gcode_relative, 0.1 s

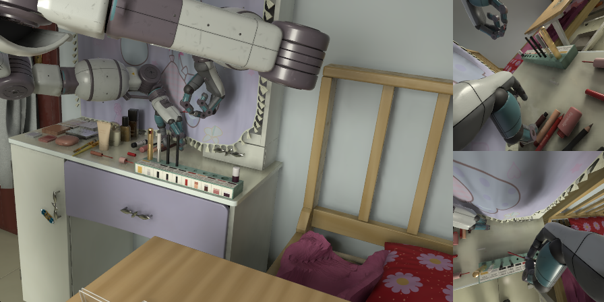R 646 -145 199, -39 29 -88, 72 -49 -48, 0, tips 24 44 133, 27 70 135, 9 56 78. L 797 34 30, 12 -16 -98, 26 96 -12, 43, tips 19 -15 149, 21 -102 151, 8 -54 93. Base. Camera -440 -879 551, 82 46 -33, 51 -86 8

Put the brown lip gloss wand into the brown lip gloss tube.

T2 G91 G1 X0.0 Y0.0 Z0.0 A0.0 B0.0 C0.0 S41.2
